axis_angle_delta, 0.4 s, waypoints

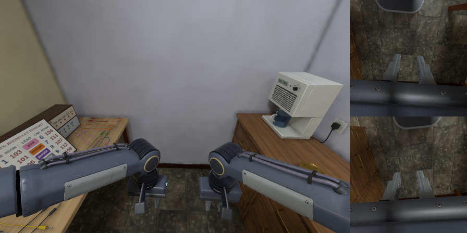R 314 -105 311, 0 0 -100, 0 100 0, 29. L 311 104 311, 0 0 -100, 0 100 0, 29. Base. Head 4 31. Camera 62 6 804, 85 6 -52, 7 -100 0

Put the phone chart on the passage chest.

right position: 0.1 0.0 0.0
left position: 0.1 0.0 0.0
base: 7.3 -0.9 1.3
